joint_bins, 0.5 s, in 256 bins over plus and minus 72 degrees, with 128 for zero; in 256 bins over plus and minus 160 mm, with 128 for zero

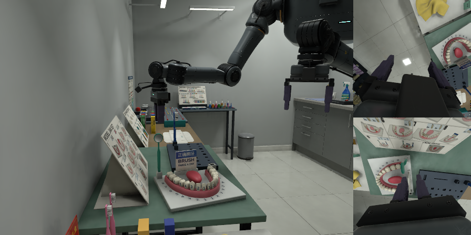R joints 19 20 23 72 52 -102 135, 430 -587 276, 0 -1 -100, -59 -81 1, 25. L joints 23 -10 -37 91 15 -115 25, 462 -33 369, 0 0 -100, 0 -100 0, 94. Torso joints 749. Base. Camera 1256 -12 467, -85 -50 -18, -51 86 -1

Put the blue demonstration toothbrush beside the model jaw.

105 126 154 151 115 122 87 126 128 128 128 128 128 128 128 255 128 128 128 128
